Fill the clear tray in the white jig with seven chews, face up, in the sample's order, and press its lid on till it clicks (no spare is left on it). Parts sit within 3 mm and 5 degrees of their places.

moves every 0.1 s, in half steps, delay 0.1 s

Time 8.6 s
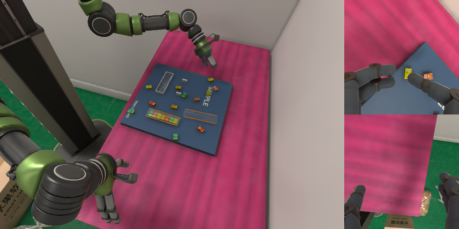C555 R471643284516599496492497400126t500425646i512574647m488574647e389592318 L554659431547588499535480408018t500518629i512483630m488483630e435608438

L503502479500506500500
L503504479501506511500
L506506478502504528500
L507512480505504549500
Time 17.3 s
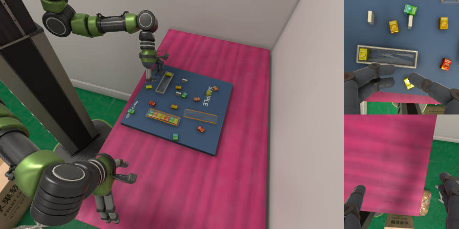C555 R470643284516599496492497400126t500425646i512574647m488574647e389592318 L488660408528596491468500405019t500519629i512482630m488482630e395609436

L413504380490500518500
L415506378499500528500
L419514382510498535500
L426520390517498536500
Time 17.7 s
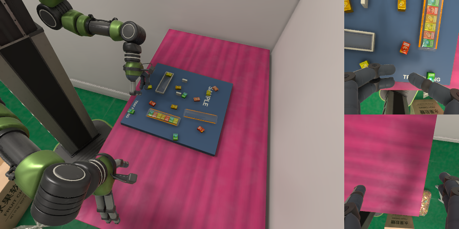C555 R471643284516599496492497400126t500425646i512574647m488574647e389592318 L473661387518598487469494405020t500519629i512482630m488482630e388607444

L441530415519498530500
L460534442519498521500
L480526472512500513500
L491512489
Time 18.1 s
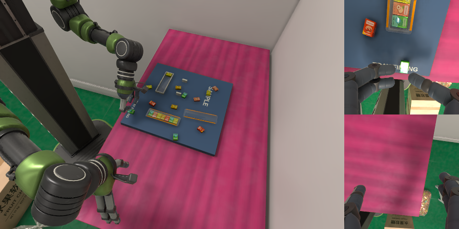C555 R471643284516599496492497400126t500425646i512574647m488574647e389592318 L464666373502600499471499404020t500519629i512482630m488482630e400610446

hold
L497500500
hold
L500502500
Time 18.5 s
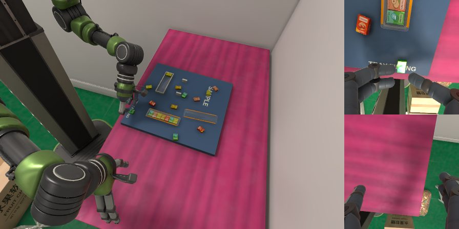C555 R470643284516599496492497400126t500425646i512574647m488574647e389592318 L463667372500600500470500405020t500519629i512482630m488482630e402610444

L502514501
L504526501
L503530503
L500526503
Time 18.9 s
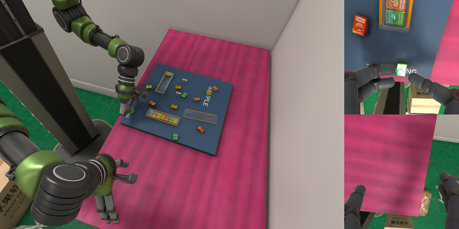C555 R471643284516599496492497400126t500425646i512574647m488574647e389592318 L464670372500600500470500405020t500519629i512482630m488482630e402610444

L499516502
L497508500
hold
hold
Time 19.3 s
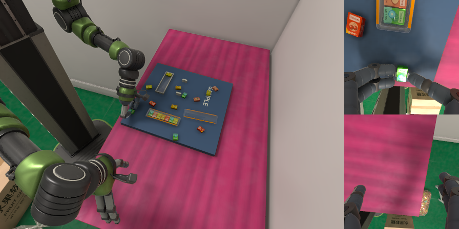C555 R471643284516599496492497400126t500425646i512574647m488574647e389592318 L464673372500600500470500405020t500519629i512482630m488482630e402610444

L499500502
Lt500495500i500505500m500505500
hold
Lt500495500i500505500m500505500
Lt500495500i500505500m500505500
Lt500495500i500505500m500505500
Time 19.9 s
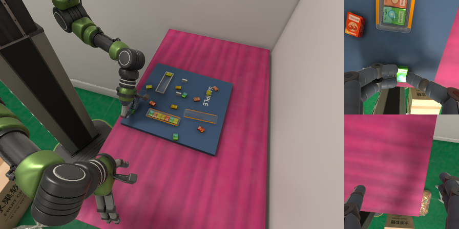C555 R471643284516599496492497400126t500425646i512574647m488574647e389592318 L464673372500600500470500405010t500514629i512486631m488487630e402610444

Lt500495500i500505500m500499500
Lt500498498i500502498m500502498
Lt500497497i500504497m500504497
Lt500495496i500506496m500506497
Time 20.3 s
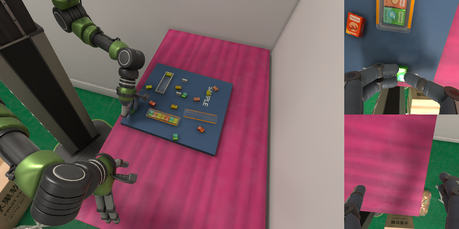C555 R470643284516599496492497400126t500425646i512574647m488574647e389592318 L464673372500600500470500405008t500512630i512487632m488487631e402610444

Li500505497m500505498
Lt500495497
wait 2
L499492502
L499482504
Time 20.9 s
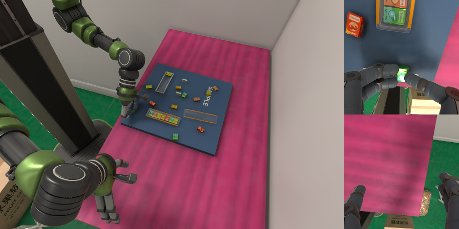C555 R471643284516599496492497400126t500425646i512574647m488574647e389592318 L464673372500600500470500405008t500513629i512487631m488487631e402610444

L511456520492502493500
L526436544485502484500
L549436577478502473500
L569450607476502463500
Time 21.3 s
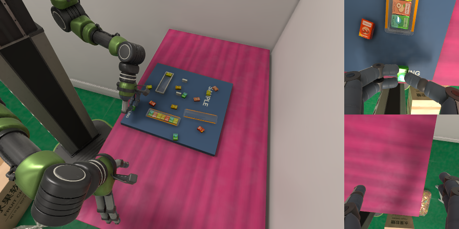C555 R471643284516599496492497400126t500425646i512574647m488574647e389592318 L466667375503600496469497405008t500513629i512488631m488487631e399610445

L583472625483502459500
L589486633493500462500
L594498632508500478500
L597504632518500497500
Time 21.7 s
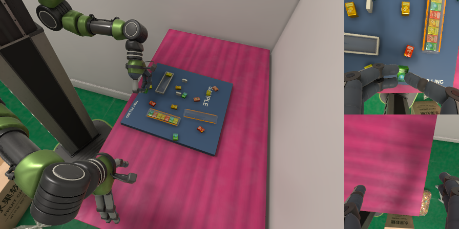C555 R470642284517599496492497400126t500425646i512574647m488574647e389592318 L480661395525596485467493406008t500513629i512488631m488487631e388608442

L598512628524502521500
L594522621524502539500
L575530597520502544500
L550534567513500540500
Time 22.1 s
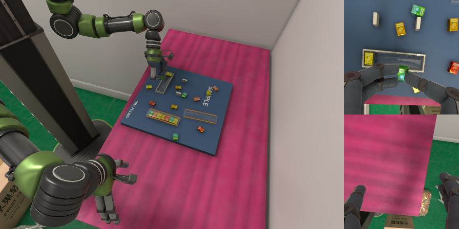C555 R471643283517599496492497400126t500425646i512574647m488574647e389592318 L496663417518598494466501406008t500513629i512488631m488488631e405611435

L524526537507500525500
hold
hold
hold
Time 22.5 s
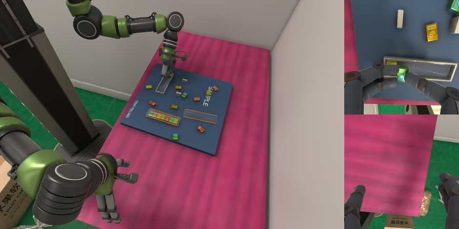C555 R471643284516599496492497400126t500425646i512574647m488574647e389592318 L502668426500600499466499406008t500513629i512488631m488488631e421611436

hold
L503506500
L503516500
L502518501
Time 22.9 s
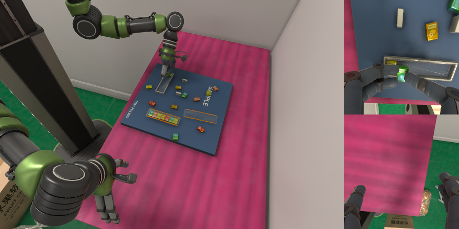C555 R470643284516599496492497400126t500425646i512574647m488574647e389592318 L502668426500600500466500406008t500513629i512488631m488488631e422611436

L499516502
L497510503
L497506503500500500500
hold
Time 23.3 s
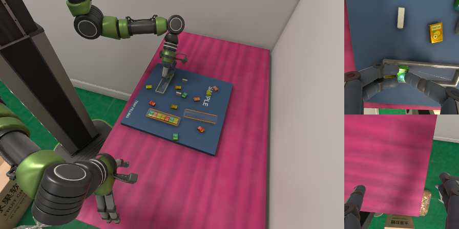C555 R471643284516599496492497400126t500425646i512574647m488574647e389592318 L503671426500600500466500406008t500513629i512488631m488488631e422611436

L499500502t500496498i500504497m500503498
Lt500499499i500501499m500501499
Lt500501500i500499500m500499500
Lt500502500i500497500m500497500
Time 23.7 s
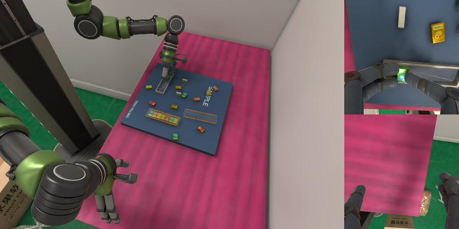C555 R471643284516599496492497400126t500425646i512574647m488574647e389592318 L503671426500600500466500406008t500513629i512488631m488488630e422611436

Lt500503500i500496500m500496500
Lm500497500
Lt500502500m500499500
hold
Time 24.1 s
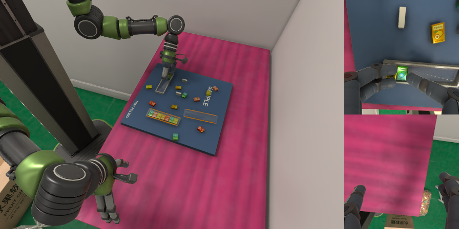C555 R471643284516599496492497400126t500425646i512574647m488574647e389592318 L503671426500600500466500406014t500516629i512484631m488484631e422611436

hold
L497490500
L497480497500500497500t500502500i500498500m500498500
L489460482497502485500
L477446459495506469500i500499500
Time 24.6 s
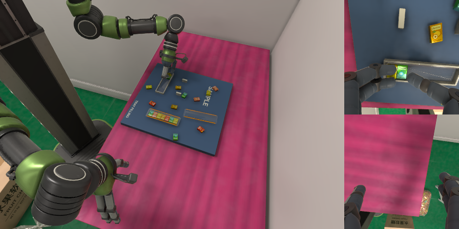C555 R471643284516599496492497400126t500425646i512574647m488574647e389592318 L503670426501600500466500406017t500518629i512483631m488483631e422611436

L461446426488512453500
L447458396483516446500
L440476377482520460500
L441490370488520484500
